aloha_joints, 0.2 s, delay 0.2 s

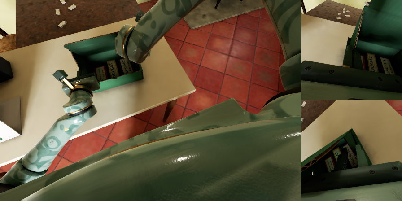R joints 108 21 -123 118 70 -91 162, 512 -97 154, 67 -9 -74, -33 -93 -18, 22. L joints 24 28 -54 116 -13 -73 88, 524 116 115, 95 -6 -29, -6 -100 1, 2. Torso joints 316. Base. Camera 128 -21 547, 36 -14 -92, -38 -93 0
[0.423, 0.493, -0.938, 2.026, -0.229, -1.273, 1.539, 0.01, 1.890, 0.358, -2.141, 2.053, 1.217, -1.588, 2.835, 0.20, 0.316, 0.000, 0.000, 0.000]

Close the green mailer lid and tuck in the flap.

[0.423, 0.494, -0.939, 2.025, -0.238, -1.267, 1.544, 0.00, 2.067, 0.626, -2.079, 2.228, 1.391, -1.466, 1.970, 0.34, 0.316, 0.000, 0.000, 0.000]
